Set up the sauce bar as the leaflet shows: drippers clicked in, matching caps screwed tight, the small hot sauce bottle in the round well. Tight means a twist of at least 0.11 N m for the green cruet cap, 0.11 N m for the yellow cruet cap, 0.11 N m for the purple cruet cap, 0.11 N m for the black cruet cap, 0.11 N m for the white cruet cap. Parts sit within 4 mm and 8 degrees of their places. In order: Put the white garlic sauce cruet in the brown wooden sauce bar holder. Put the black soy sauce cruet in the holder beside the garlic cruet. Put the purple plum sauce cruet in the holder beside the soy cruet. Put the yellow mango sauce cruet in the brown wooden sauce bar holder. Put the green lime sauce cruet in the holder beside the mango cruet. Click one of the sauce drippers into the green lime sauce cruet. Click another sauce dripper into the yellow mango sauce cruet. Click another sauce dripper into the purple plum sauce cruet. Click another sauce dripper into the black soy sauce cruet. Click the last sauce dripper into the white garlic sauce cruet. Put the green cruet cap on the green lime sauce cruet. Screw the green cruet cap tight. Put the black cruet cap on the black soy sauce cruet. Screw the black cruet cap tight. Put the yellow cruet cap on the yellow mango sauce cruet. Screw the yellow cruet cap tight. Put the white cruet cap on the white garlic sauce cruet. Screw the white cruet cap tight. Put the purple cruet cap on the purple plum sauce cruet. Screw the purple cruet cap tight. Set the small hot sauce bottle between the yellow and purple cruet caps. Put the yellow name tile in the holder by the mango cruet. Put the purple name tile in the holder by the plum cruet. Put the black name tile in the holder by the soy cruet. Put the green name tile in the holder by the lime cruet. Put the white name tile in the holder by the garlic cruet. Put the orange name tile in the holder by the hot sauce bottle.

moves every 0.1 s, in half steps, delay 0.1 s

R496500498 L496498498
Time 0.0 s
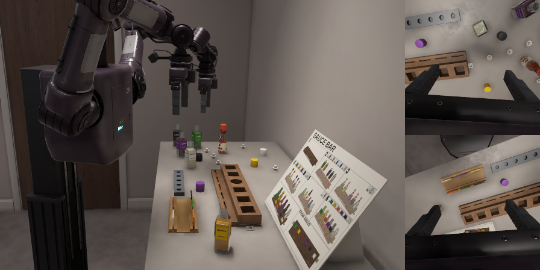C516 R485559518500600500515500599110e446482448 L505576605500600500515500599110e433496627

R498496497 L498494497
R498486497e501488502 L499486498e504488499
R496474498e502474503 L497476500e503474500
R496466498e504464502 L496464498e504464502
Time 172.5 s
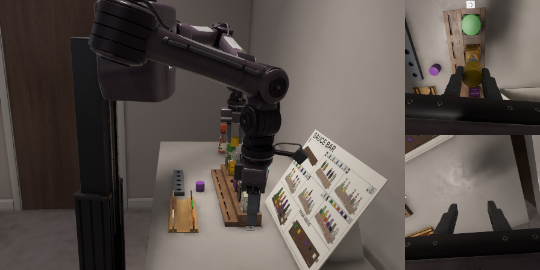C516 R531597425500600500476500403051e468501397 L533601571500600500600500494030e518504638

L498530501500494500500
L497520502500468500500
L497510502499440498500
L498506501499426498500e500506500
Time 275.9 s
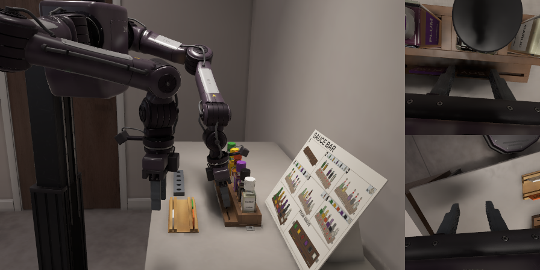C516 R478598439500600500510500599044e416506407 L523634516521598502508500400057e496524577

hold
L498468501e506478501
L496436501e512458509
L478420494e511454511
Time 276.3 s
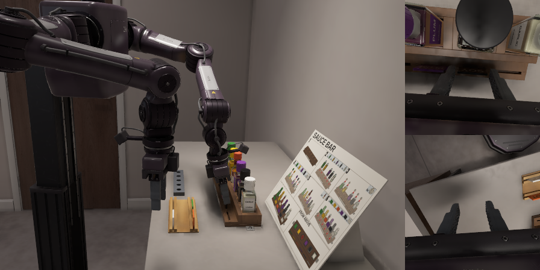C516 R478598439500600500510500599044e416506407 L523629516521598502508500400057e497522577

L455424487e507462502
L430454478
L413490471
L407512468
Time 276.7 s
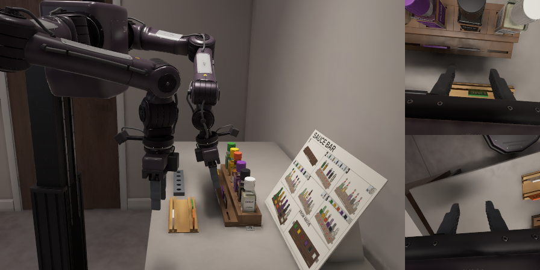C516 R478598439500600500510500599044e415506407 L509617511521598502508500400057e498516576

L417522470
L445526481
L470526493
L487516500
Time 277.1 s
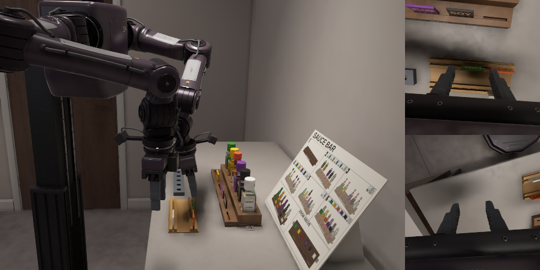C516 R478598439500600500511500599044e416506407 L497621506521598502508500400057e496520570

hold
hold
hold
L498514501
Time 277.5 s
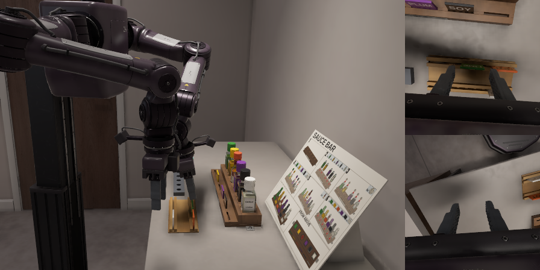C516 R478598439500600500510500599044e416506407 L496623506521598502508500400057e495521570

L498532501
L500540503
L500536503
L500528503
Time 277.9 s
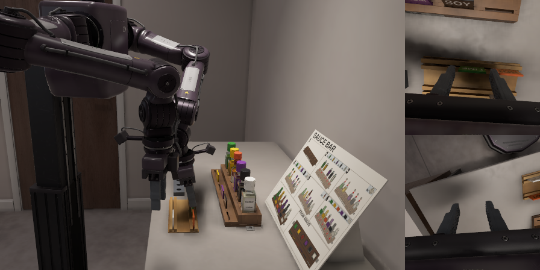C516 R478598439500600500510500599044e416506407 L496630506521598502508500400057e494525569

L498522504
L497512502
hold
hold
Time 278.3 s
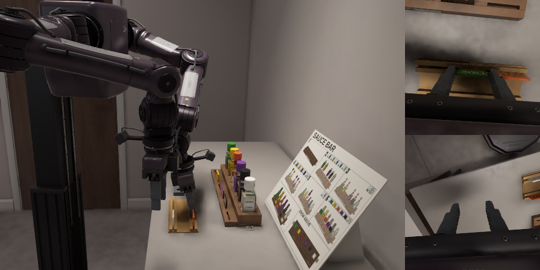C516 R478598439500600500510500599044e416506407 L496634506521598502508500400057e493527568

L500498503500500500460
L500498503500500500460
L498498501499500498460
hold
L498498504500500500460
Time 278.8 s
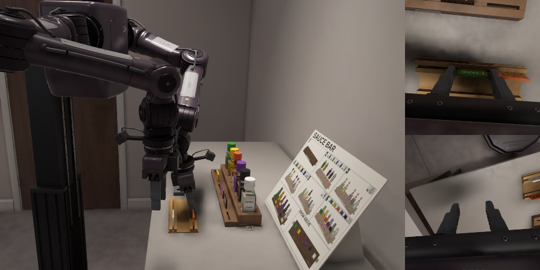C516 R478598439500600500510500599044e416506407 L496634506521598501508500400049e493527568

L498498504500500500490
L497498502500500500490
L498500501500500500490
hold
hold
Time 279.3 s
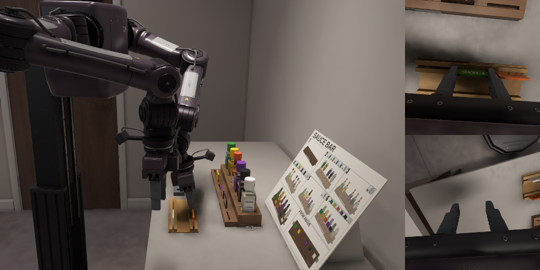C516 R478598439500600500510500599044e416506407 L496634506521598502508500400048e492527568

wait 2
R499488516501474502515 L494470509
R500480530500446503500 L493446523e517464519
R498494544498420504500 L487454555
R499516554498400507500 L481476590
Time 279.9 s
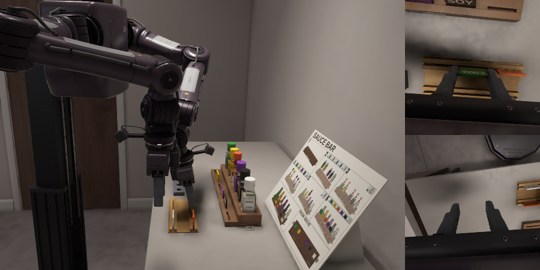C516 R478596441499600500490500600044e418505407 L496628508521598501508500400048e495524570

R501528560495390506500 L482488605
R502530559495390504500e577498514 L490494609
R503530556495390504500e573498517 L496496606
R503528553494390502500e574500521 L502494604
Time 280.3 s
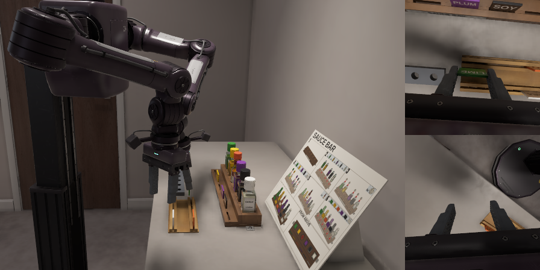C516 R478601454496600495421500562059e433505409 L493625530521598501508500400048e499519589

R501530554494390502500 L510494606
R503528556493390500500 L519496607e490466599
R504530558493390498500 L526496603e481468600
R508530560494390495500 L535496599e464490611
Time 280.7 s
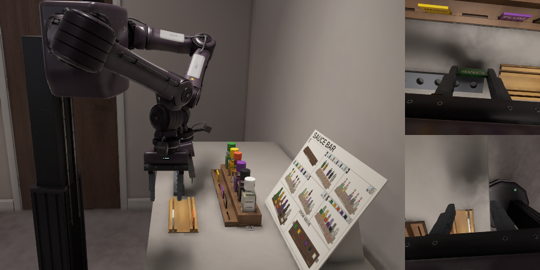C516 R480609467503599488404500471059e452506417 L496624555521598501508500400048e497512616

R505530559494390495500 L544496597e454496611
R505528559496392495500 L550496592e449498597
R505530559498392494500e518522514 L553494583e451496578
R505530556500398493500e506528508 L552496574e461490555
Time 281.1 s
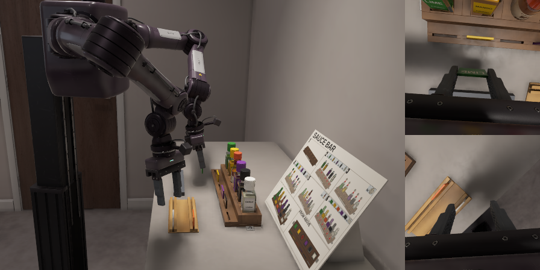C516 R481615478514599491448500414059e459509421 L505623574521598501508500400048e489511634

R503532540500424493500e501526504 L545498556
R501530524499452496500e498524501 L536502540e484502522
R500518510502478499500 L523512523e489516511
L509518511e495520504
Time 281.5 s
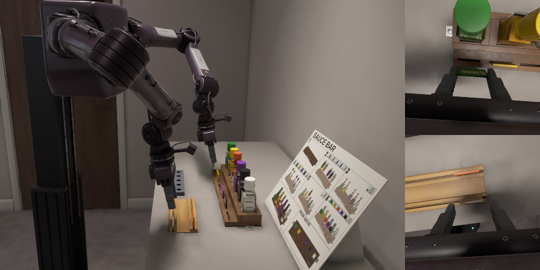C516 R482622488521598500505499400059e460514423 L515623587521598501508500400048e482510644

L501512504
hold
hold
hold
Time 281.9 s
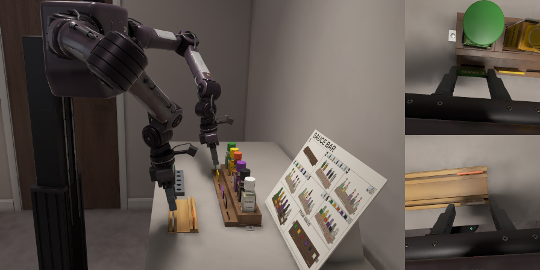C516 R482623488521598502508500400059e459515422 L517626589521598502508500400048e481513644

R497500500
hold
L498498497
R497500500
hold
L497500500
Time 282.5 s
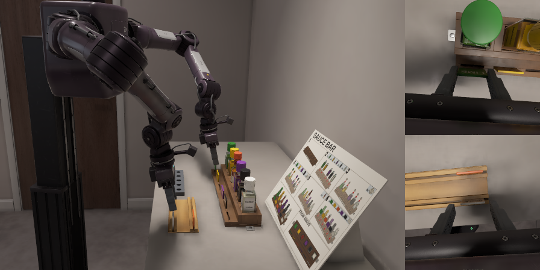C516 R482623488521598502507500400059e459515422 L517626588521598502508500400048e481513644

R499500498
L500500500
L502510499
L503520500
L500522500
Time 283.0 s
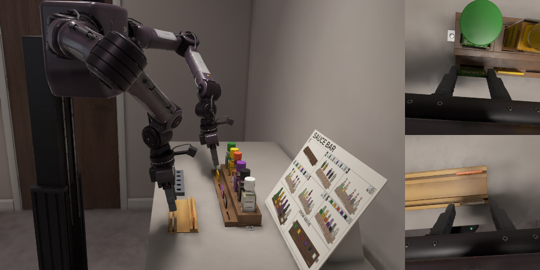C516 R482623488521598502507500400059e459515422 L517627588521598502508500400048e482513644

R497500500 L498520501
R497516500 L497520500
R498532501 L499518498
R498538501 L497510500
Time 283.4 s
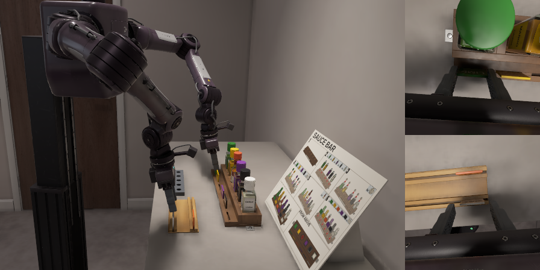C516 R482626488520598502507500400059e460517423 L517633588521598502508500400048e483516642

R498536501
R498530501e495526504 L498502501
R497522500e490524500
R497512500e494512499
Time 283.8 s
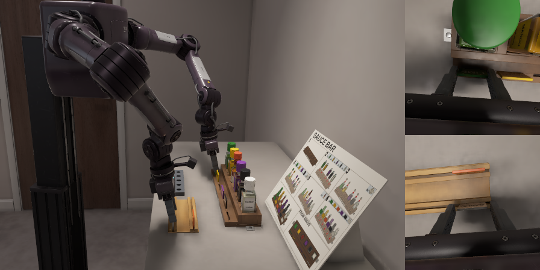C516 R482633488521598502507500400059e460521424 L517633588521598501508500400048e483516642

hold
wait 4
R500498500
hold
R500498500
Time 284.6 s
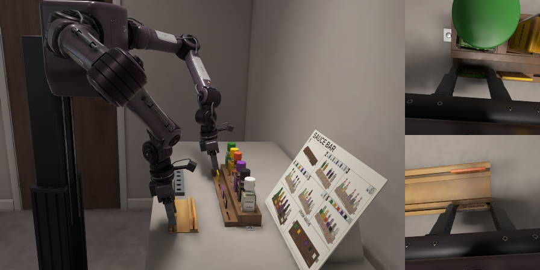C516 R483634488521598502507500400059e459523424 L517633588521598501508500400048e483516642

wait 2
R498498501500498500460 L498502501500500500510
R498498501500498500460 L498502501500500500509
R497498500500500500460
hold
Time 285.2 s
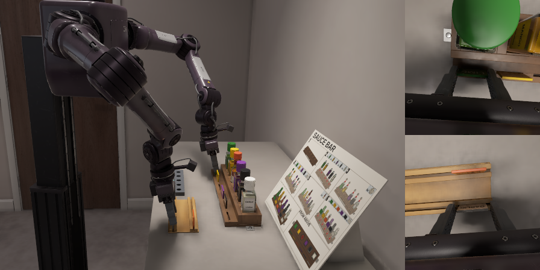C516 R483634488521598502508500400059e459522424 L517633588521598501508500400049e483516642

hold
R498500501499500498460
R497500500499500498490
R497500500500500500490
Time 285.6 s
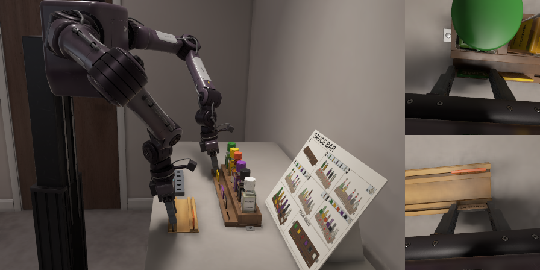C516 R483634488521598502508500400049e459523424 L517634588521598501508500400057e483516642

R497500500500500500490
hold
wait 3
R500472500 L498470501
R506444501 L498438504
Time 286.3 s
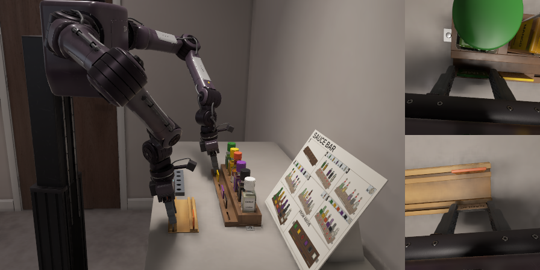C516 R482634488521598502508500400049e459523424 L517633588521598501508500400057e483516642

R526432505 L496418518500500503500
R548436514 L494412535500500507500
R572456518 L496416551500500510500
R587482522 L497426565500500513500
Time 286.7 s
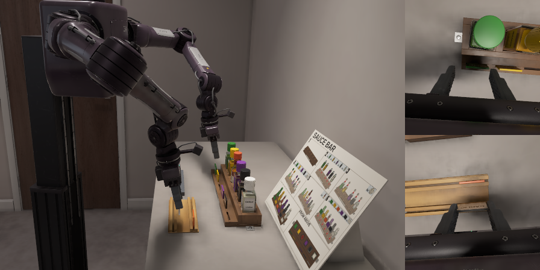C516 R488621490521598502508500400049e460517423 L517617592519598501508500400057e477509649

R594500524e551494544 L497434575499500516500
R591508524 L495440579499500518500
R583510520 L494446578499500516500e461482525
R571510517 L492456569500500513500e473484513
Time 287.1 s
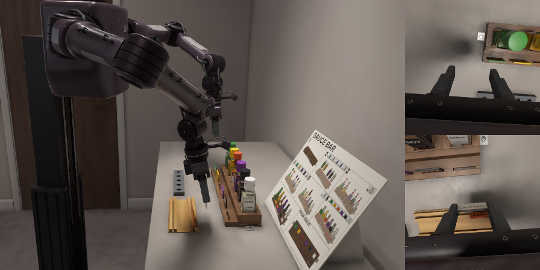C516 R511620495520598501508500400049e472516435 L517601610507600500508500400057e463502659

R555512513 L494480548500500510500
R542514508 L495500524
R525516503
R510520500 L497502500501500502500
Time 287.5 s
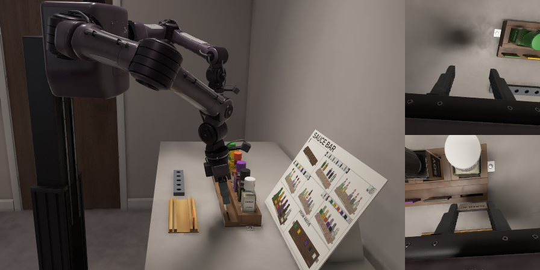C516 R522623498521598501508500400049e476518440 L516597619501600500508500400057e460501661

R502512499
hold
hold
hold
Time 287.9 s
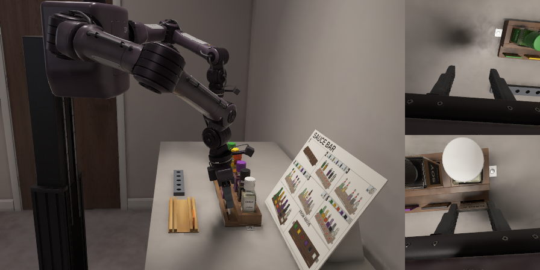C516 R524626499521598501508500400049e477519441 L516598619500600500508500400057e461501661

L499498498
R498500497
hold
hold
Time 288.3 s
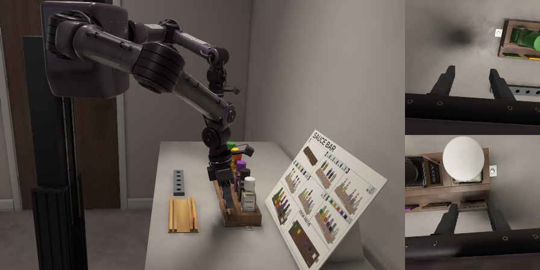C516 R524626498521598501508500400049e477519441 L516598619500600500508500400057e461501661

R498498497
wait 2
R498510501
R498522501
R500524500
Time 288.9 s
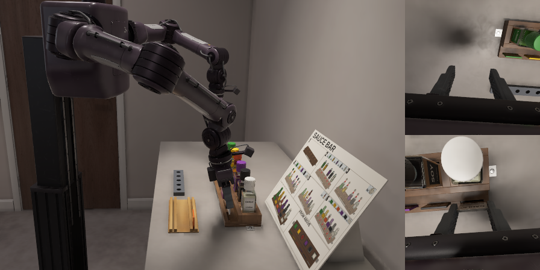C516 R524626498521598502508500400049e477520442 L516598619500600500508500400057e461501661

R500520500
R496520498
R496518498
R498510497
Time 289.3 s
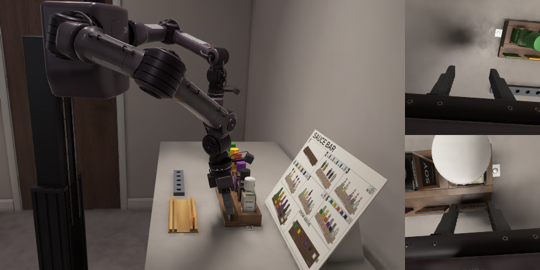C516 R524632499521598501508500400049e477523444 L516598619500600500508500400057e461501661

hold
hold
R498502497500500500510
R498502497500500500509
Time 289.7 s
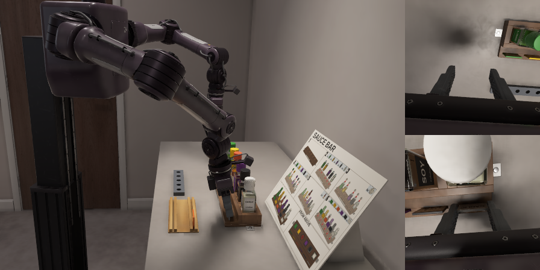C516 R524633499521598502508500400049e477524443 L516598619500600500508500400057e461501661

hold
hold
hold
R497498500
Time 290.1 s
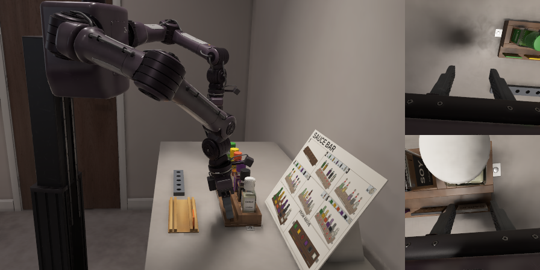C516 R524633499521598502508500400058e477524443 L516598619500600500508500400057e461501661

hold
hold
hold
R499468498
R496438498
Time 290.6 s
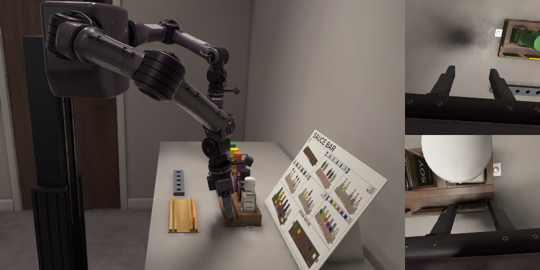C516 R524633499521598502508500400058e477524444 L516598619500600500508500400057e461501661

R478420491
R455424484e482456463
R432454474
R413490468
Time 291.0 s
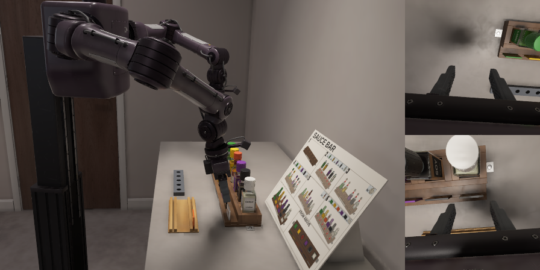C516 R520618497521598502508500400058e474515437 L516598619500600500508500400057e461501661

R409514466
R418524469
R443528478
R470526490
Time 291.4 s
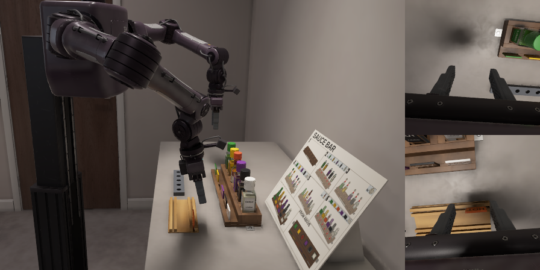C516 R501619490521598502508500400058e465516427 L516597619500600500508500400057e461501660

R488516497
R496504498
hold
hold
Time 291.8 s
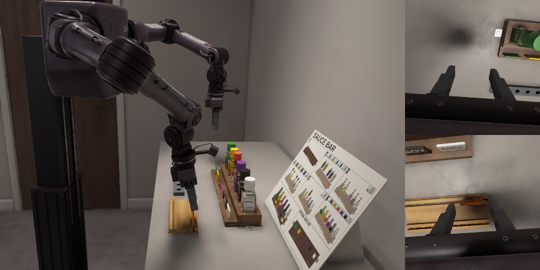C516 R498623489521598502508500400058e463517425 L516598619500600500508500400057e461501660

R497516500
R497534500
R497540500
R497536500
